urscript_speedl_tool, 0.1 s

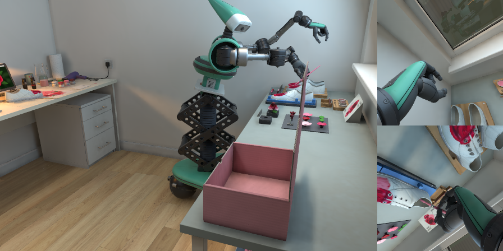R 716 381 1900, 3 38 -93, 66 69 30, 0, tips 18 35 106, 19 53 108, 7 44 67, -10 42 60, -22 41 54. L 859 154 2027, 35 94 -3, -93 35 11, 13, tips 15 -27 124, 15 -67 125, 6 -43 74, -10 -40 66, -21 -39 60. Base. Camera 519, -1 34 94, 100 2 0

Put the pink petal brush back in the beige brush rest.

speedl(in_tool([-0.089, 0.015, 0.045, -0.24, 0.92, 0.60]), a=5) # right
rq_move(255) # right
set_thumb([0.000, 0.000, 0.000]) # right
set_index([0.000, 0.000, 0.000]) # right
set_middle([0.000, 0.000, 0.000]) # right
set_ring([0.000, 0.000, 0.000]) # right
set_little([0.000, 0.000, 0.000]) # right
speedl(in_tool([0.000, 0.000, 0.000, 0.00, 0.00, 0.00]), a=5) # left
rq_move(219) # left
set_thumb([0.000, 0.000, 0.000]) # left
set_index([0.000, 0.000, 0.000]) # left
set_middle([0.000, 0.000, 0.000]) # left
set_ring([0.000, 0.000, 0.000]) # left
set_little([0.000, 0.000, 0.000]) # left
set_base([0.000, 0.000, 0.00])
